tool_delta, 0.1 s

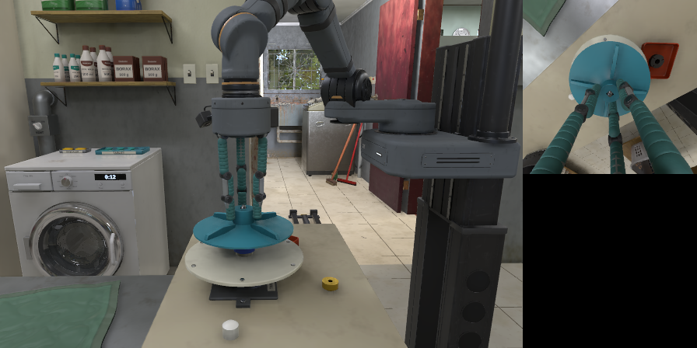R -34 207 626, 0 100 0, -12 0 99, 38. Camera 350, 0 22 98, 100 1 0

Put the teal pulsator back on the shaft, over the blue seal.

R499500516500500500492
